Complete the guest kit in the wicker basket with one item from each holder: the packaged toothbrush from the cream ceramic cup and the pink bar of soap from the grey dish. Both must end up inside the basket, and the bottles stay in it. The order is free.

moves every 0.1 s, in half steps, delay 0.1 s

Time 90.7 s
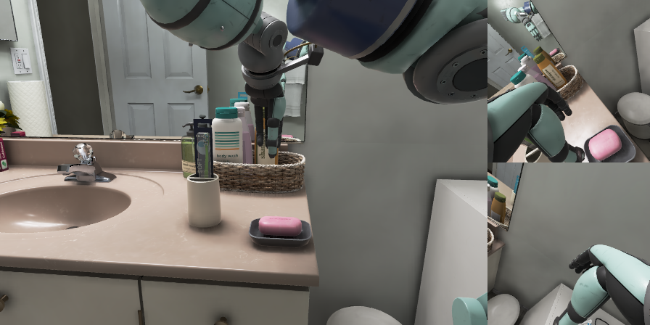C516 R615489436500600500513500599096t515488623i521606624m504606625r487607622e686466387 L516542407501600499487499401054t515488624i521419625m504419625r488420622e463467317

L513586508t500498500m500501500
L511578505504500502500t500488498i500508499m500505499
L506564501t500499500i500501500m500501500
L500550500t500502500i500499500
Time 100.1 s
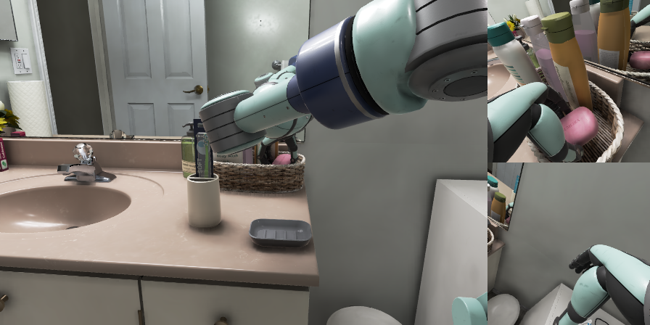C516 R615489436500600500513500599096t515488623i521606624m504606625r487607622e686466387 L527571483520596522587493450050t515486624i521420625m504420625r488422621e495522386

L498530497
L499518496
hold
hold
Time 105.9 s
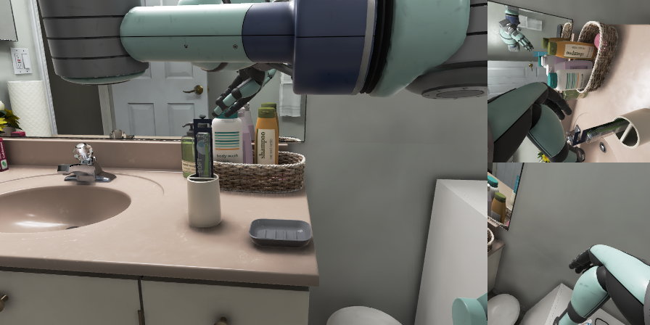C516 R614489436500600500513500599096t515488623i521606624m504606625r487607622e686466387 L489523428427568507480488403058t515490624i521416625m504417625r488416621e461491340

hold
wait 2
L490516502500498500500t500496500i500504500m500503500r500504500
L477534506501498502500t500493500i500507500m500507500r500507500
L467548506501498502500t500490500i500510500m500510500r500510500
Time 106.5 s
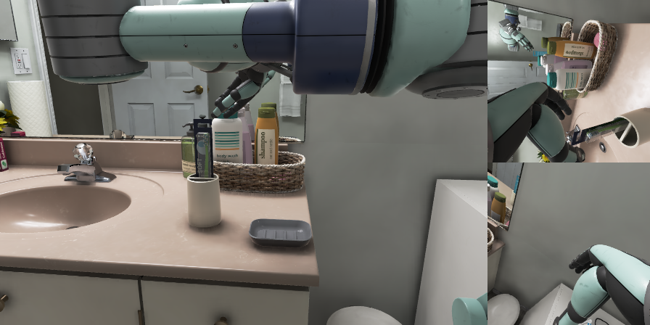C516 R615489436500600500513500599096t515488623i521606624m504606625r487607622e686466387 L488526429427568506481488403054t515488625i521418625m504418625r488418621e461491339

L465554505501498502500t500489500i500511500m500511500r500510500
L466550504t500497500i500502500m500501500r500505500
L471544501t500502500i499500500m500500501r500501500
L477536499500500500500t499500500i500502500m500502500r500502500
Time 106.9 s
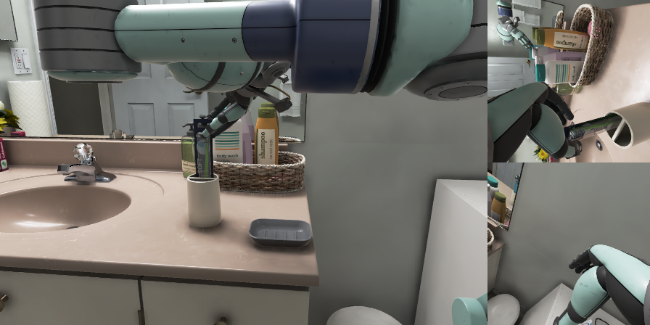C516 R614489436500600500513500599096t515488623i521606624m504606625r487607622e686466387 L481537430426567506482488402037t515479625i521427625m504427625r488428621e461491336

L484524499t500499500i500501500m500501500
L492512499t500493499i500503500m500502499
Lt500498500i500501500m500502500
Lt500499500m500501500
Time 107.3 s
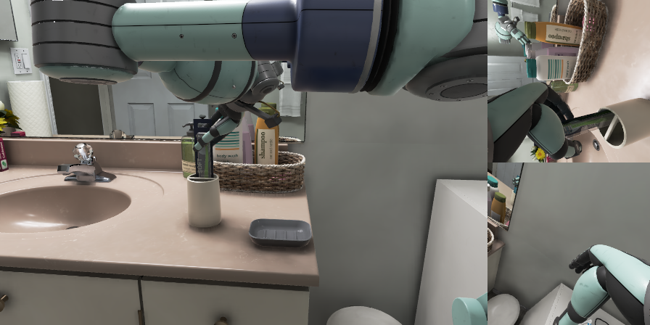C516 R614489436500600500513500599096t515488623i521606624m504606625r487607622e686466387 L478542431426567505482488402033t515477624i521429625m504429625r488430621e461491336

Lt500495499i500503499m500502499
Lt500499500i500502500m500502500r500501500
Lt500496500i500504500m500504500r500505500
Lt500497501m500504501
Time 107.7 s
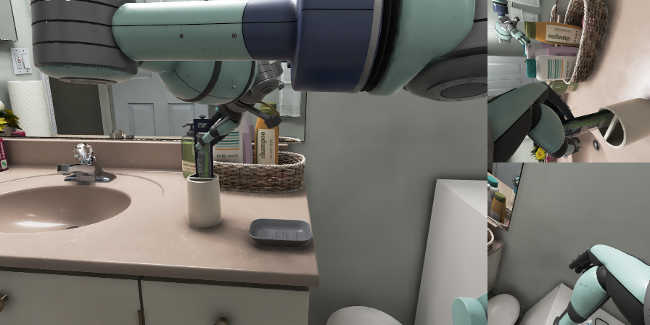C516 R615489436500600500513500599096t515488623i521606624m504606625r487607622e686466387 L478542431426567505482488402027t515474624i521432625m504432625r488432621e461491336

Lt500496500i500504500m500505500r500505500
Lt500496500i500504500m500505500r500505500
Lt500495500i500504500m500505500r500505500
Li500504500m500505500r500505500
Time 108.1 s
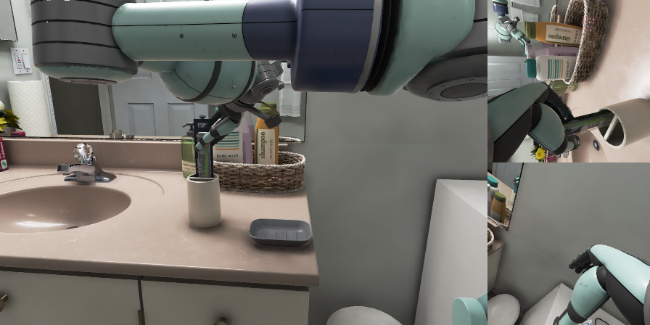C516 R615489436500600500513500599096t515488623i521606624m504606625r487607622e686466387 L478542431426567505482488402016t515469624i521437625m504438625r488439621e461491336

Lt500496500i500504500m500505500r500505500
Lt500495500i500504500m500505500r500505500
Lt499500500i500505500m500505500r500505500
Lt500496498i500501499m500501499
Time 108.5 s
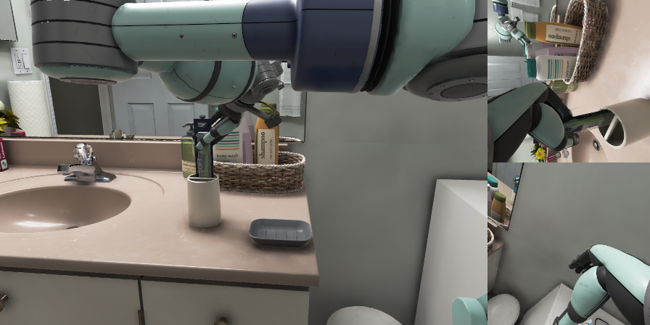C516 R615489436500600500513500599096t515488623i521606624m504606625r487607622e686466387 L478542431426567505482488402010t515467625i521441626m504443626r488444622e461491336

Lt500491497i500503499
Lt501485495i500504498m500501498
Lt501487496r500502499
Lt500489497i499506498m500503499
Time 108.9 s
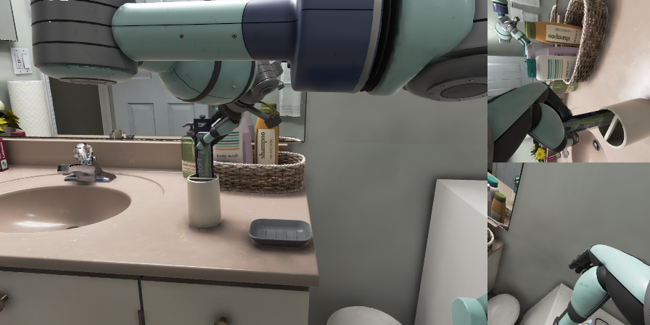C516 R614489436500600500513500599096t515488623i521606624m504606625r487607622e686466387 L478542431426567505482488402009t516465624i521440625m504442625r488445622e461491336

Lr500503499
hold
hold
hold
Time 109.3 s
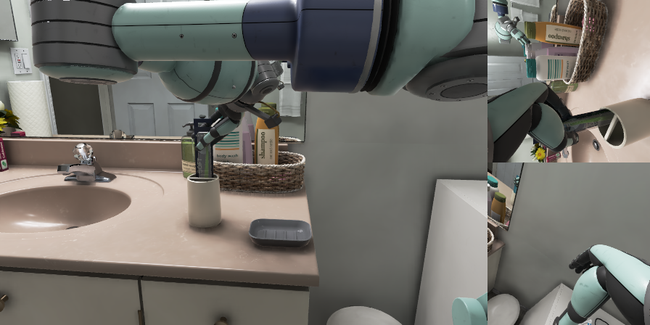C516 R614489436500600500513500599096t515488623i521606624m504606625r487607622e686466387 L478542431426567505482488402009t516466624i520440625m504443625r487446622e461491336

hold
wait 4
L499496498
L499482498
L499462496
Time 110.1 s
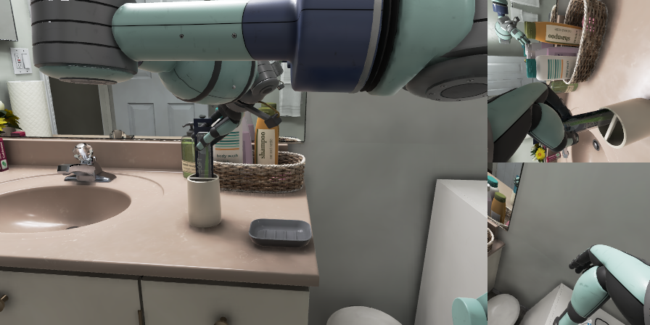C516 R614489436500600500513500599096t515488623i521606624m504606625r487607622e686466387 L478541431426567505482488402009t516465624i520440625m504443625r487446622e461491336

L499442496
L499426496
L499410496
L500400497
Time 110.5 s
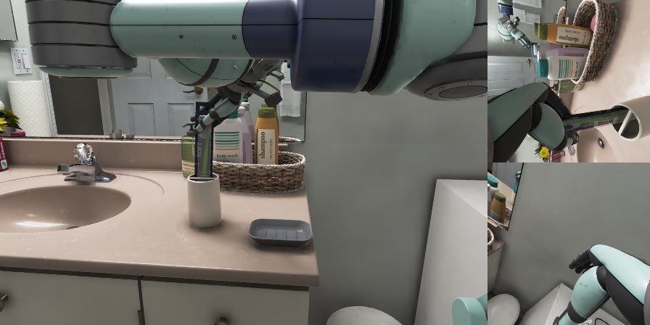C516 R615489436500600500513500599096t515488623i521606624m504606625r487607622e686466387 L478528431426567506482488402009t516465624i520440625m504442625r487447621e460489335

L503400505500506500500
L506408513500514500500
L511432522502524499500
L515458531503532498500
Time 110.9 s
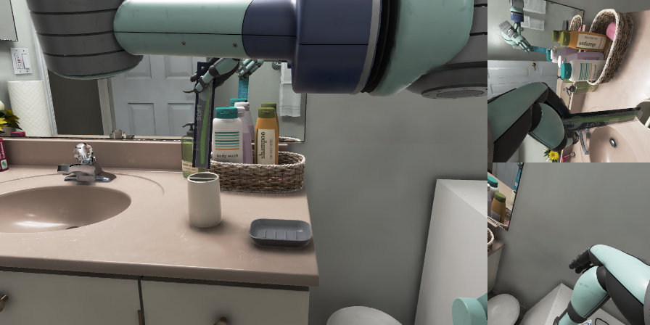C516 R615489436500600500513500599096t515488623i521606624m504606625r487607622e686466387 L480506434428568513471488405009t516465624i520440625m504442626r487448621e461489338

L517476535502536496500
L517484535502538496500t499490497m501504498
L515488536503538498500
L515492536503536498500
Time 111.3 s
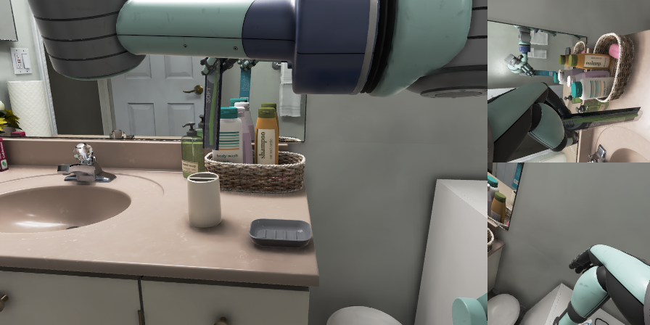C516 R614489436500600500513500599096t515488623i521606624m504606625r487607622e686466387 L484502442435569531449490415009t516465624i520440625m504442625r487448621e461488338

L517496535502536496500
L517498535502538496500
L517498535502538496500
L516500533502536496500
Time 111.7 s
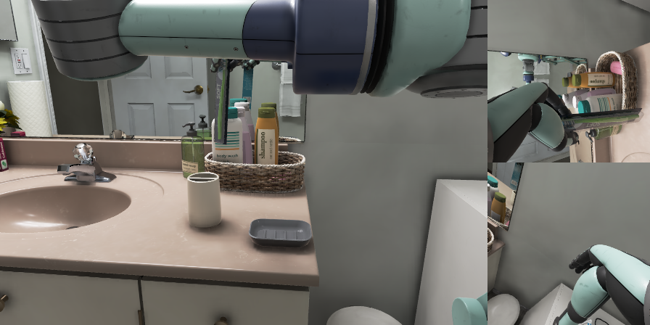C516 R615489436500600500513500599096t515488623i521606624m504606625r487607622e686466387 L488502452448570549427493432009t515465624i520440625m505442625r487448621e461489340

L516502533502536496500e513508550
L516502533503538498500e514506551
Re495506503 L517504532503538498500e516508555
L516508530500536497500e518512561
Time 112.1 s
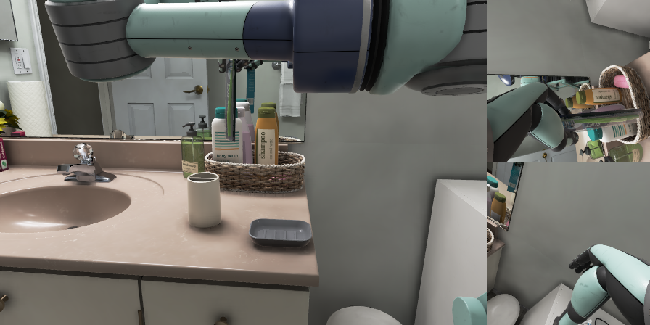C516 R615489436500600500513500599096t515488623i521606624m504606625r487607622e686465387 L493502460466570562411496455009t515465624i520441625m505442625r487448621e463489346

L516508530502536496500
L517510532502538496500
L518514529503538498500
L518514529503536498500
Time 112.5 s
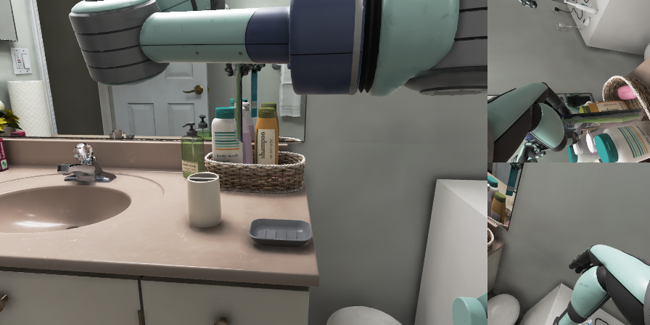C516 R614489436500600500513500599096t515488623i521606624m504606625r487607622e686465387 L497505468487571570402499482009t515465624i520441625m505442625r487448621e466492355

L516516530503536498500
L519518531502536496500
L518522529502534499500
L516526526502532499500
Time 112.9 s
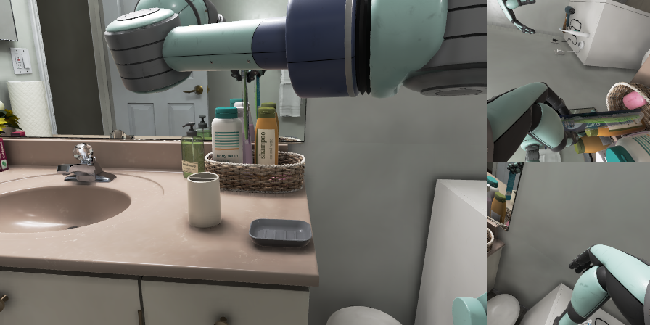C516 R614489436500600500513500599096t515488623i521606624m504606625r487607622e686465387 L502509475508570571401502510009t515465624i520441625m505442625r487448621e472495368

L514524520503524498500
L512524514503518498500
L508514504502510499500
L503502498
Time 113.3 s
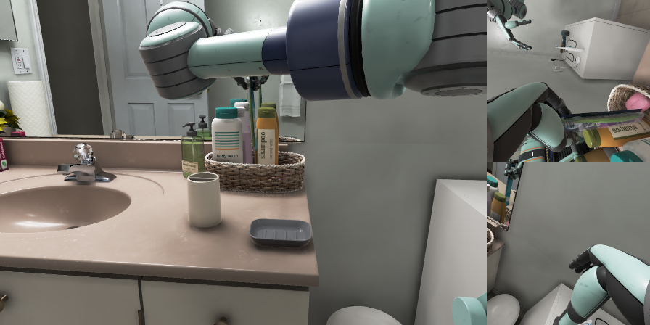C516 R615489436500600500513500599096t515488623i521606624m504606625r487607622e686465387 L506515480522568570404503528009t515465624i520441625m505442625r487448621e478497375

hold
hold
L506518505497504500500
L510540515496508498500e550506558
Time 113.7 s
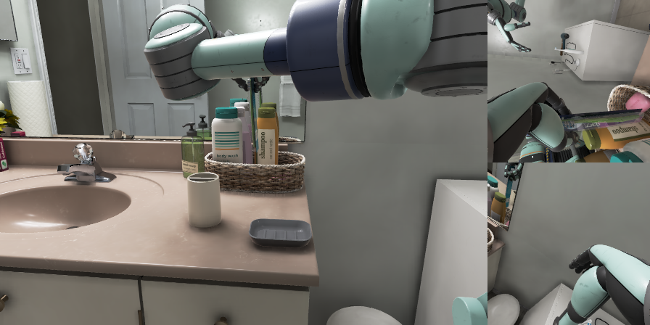C516 R615489436500600500513500599096t515488623i521606624m504606625r487607622e686465387 L506515481522568569404503528009t515465624i520441625m505442625r487448621e479497377

L513558515495506496500e550512553
L510562510495500496500e543518543
L508560504495500496500
L506550501495502496500
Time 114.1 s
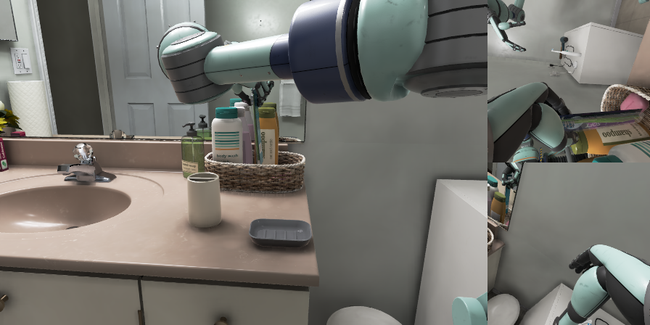C516 R615489436500600500513500599096t515488623i521606624m504606625r487607622e686465387 L508528485527571566405507531009t515465624i520441625m505442625r487448621e484501382

L509548499495502496500
L509544499496500498500
L507538495497500500500
L504526492
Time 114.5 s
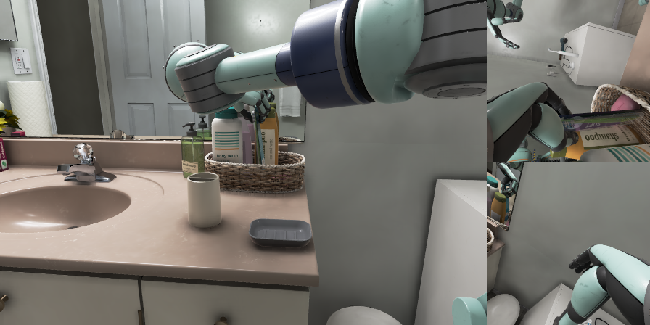C516 R615489436500600500513500599096t515488623i521606624m504606625r487607622e686465387 L509538486529572563406510532009t515465624i520441625m505442625r487448621e488505385

L500512490
hold
hold
L503500493
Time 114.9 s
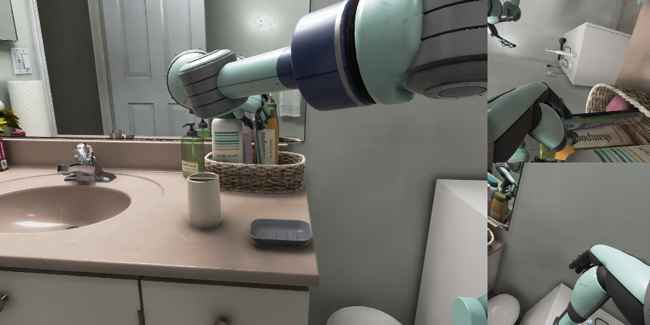C516 R615489436500600500513500599096t515488623i521606624m504606625r487607622e686465387 L509541485529572562406510532009t515465624i520441625m505442625r487448621e488505385

Lt500493498i501505498
Lt500498499i500502499m500501499
Lt500501500i500499500m500499500
Lr500499500
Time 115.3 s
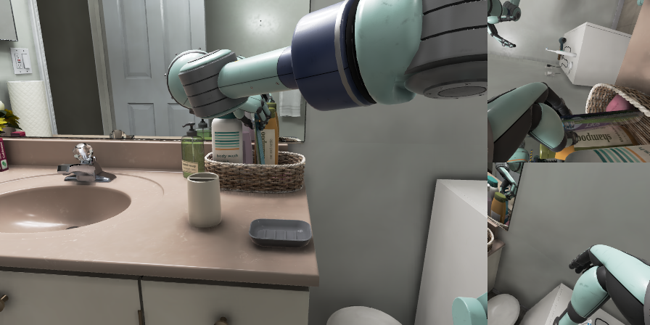C516 R615489436500600500513500599096t515488623i521606624m504606625r487607622e686465387 L509541486529573562406510532010t515466624i521441625m505441625r487448621e488505385

Li500498500m500499500r500498500
Lt500501500m500499500
Lt500503500i500497500m500497500r500496500
Lt500507500i500494500m500493500r500491500
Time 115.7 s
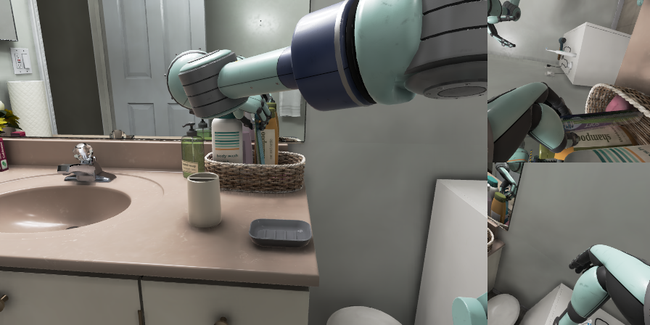C516 R615489436500600500513500599096t515488623i521606624m504606625r487607622e686465387 L509541486529573562406510532014t514468624i521438625m504439625r487446621e488506385

Lt501508500i500492500m500491500r500486500
Li500495500r500488501
hold
Lt500501500r500497500
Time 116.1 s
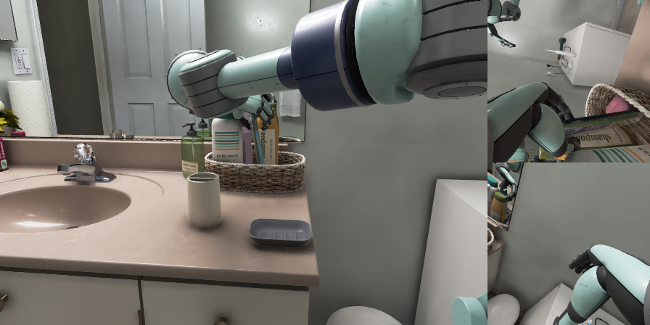C516 R615489436500600500513500599096t515488623i521606624m504606625r487607622e686465387 L509541486529573562406510532029t515475624i521431625m504431625r487432622e488506385

hold
Lt500501500
hold
Lt499502500
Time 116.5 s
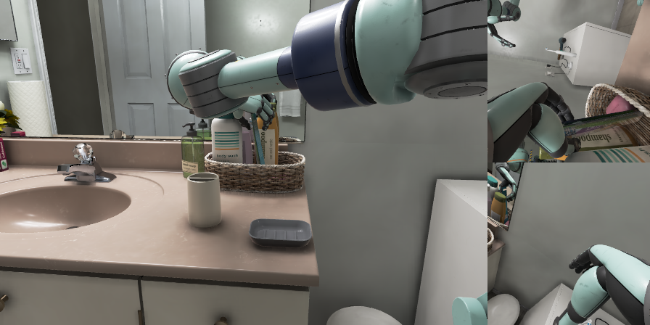C516 R615489436500600500513500599096t515488623i521606624m504606625r487607622e686465387 L509541486529573562406510532029t515475624i521431625m504430625r487430621e488506385

L501496492
L501482492
L500466493
L501454492
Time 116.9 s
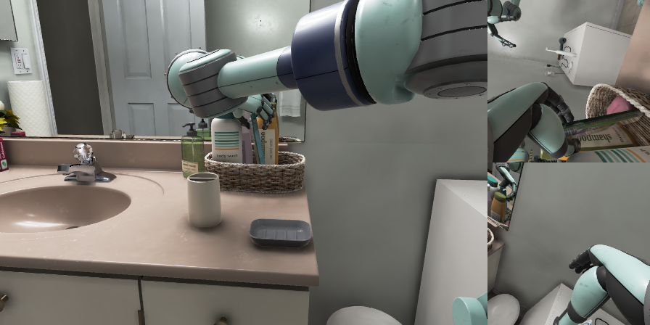C516 R614489436500600500513500599096t515488623i521606624m504606625r487607622e686465387 L509537486529573562406510532031t515477624i521431625m504430625r487430621e488504385

L502448489t500499500
L501440487
L503436483e515468518
L505428472
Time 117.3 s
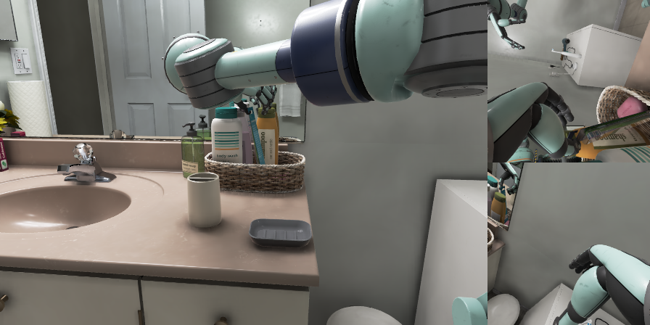C516 R615489436500600500513500599096t515488623i521606624m504606625r487607622e686465387 L509527485529573562406510532030t515476624i521431625m504430625r487430621e486499384

L506420459
L511428439
L518440421
L518454419
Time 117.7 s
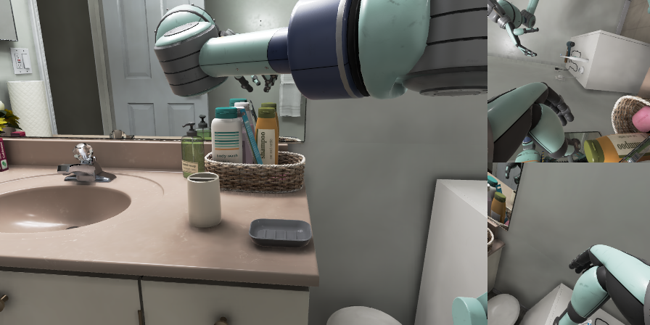C516 R615489436500600500513500599096t515488623i521606624m504606625r487607622e686465387 L511511475529573562406510532030t515476624i521431625m504430625r487430621e476496373

L519464426
L516474440e483490473
L512480455e494492487
L506488474
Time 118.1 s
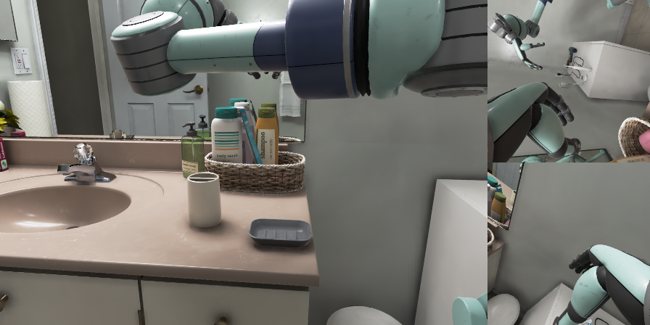C516 R615489436500600500513500599096t515488623i521606624m504606625r487607622e686465387 L515504461529572563406510531030t515476624i521431625m504430625r487430621e469493361

hold
hold
hold
hold
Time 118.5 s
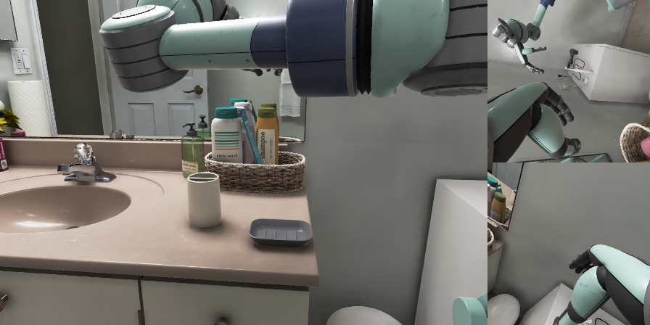C516 R614489436500600500513500599096t515488623i521606624m504606625r487607622e686465387 L515503459529573562406510532030t515476624i521431625m504430625r487430621e468493361

hold
hold
hold
hold
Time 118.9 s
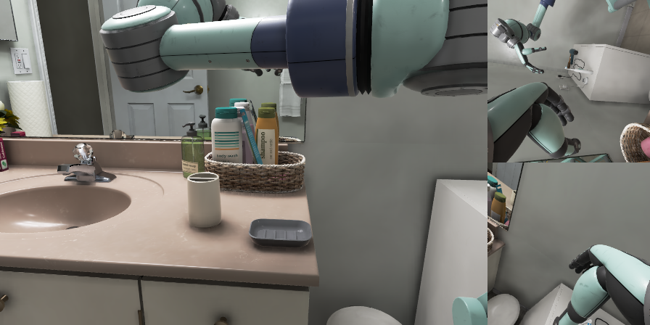C516 R615489436500600500513500599096t515488623i521606624m504606625r487607622e686465387 L515503459529573562406510532030t515476624i521431625m504430625r487430621e468493361

hold
hold
hold
hold
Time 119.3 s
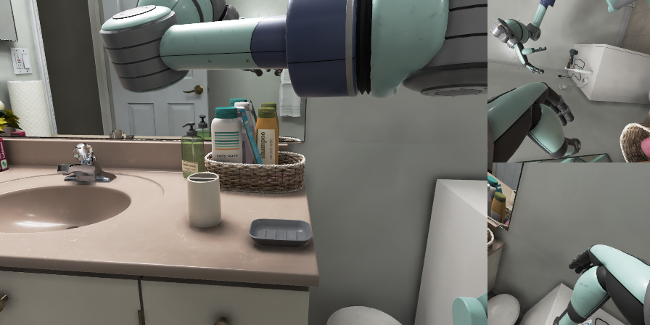C516 R615489436500600500513500599096t515488623i521606624m504606625r487607622e686465387 L515504459529573562406510532030t515476624i521431625m504430625r487430621e469493361

done
